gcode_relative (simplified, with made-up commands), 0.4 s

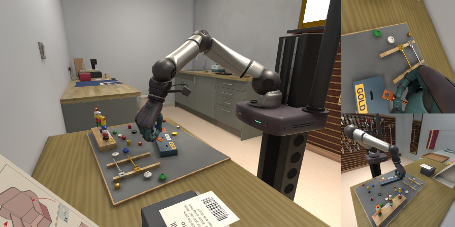R 595 84 60, -15 -29 -95, 76 58 -29, 0, tips 18 38 106, 20 51 108, 6 44 69, -10 41 62, -21 40 56. Base. Camera 704 667 334, -27 -92 -30, -96 29 -2

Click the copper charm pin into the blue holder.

G91 G1 X-7.1 Y-30.4 Z5.5 A-8.8 B-4.3 C12.2 S0.0
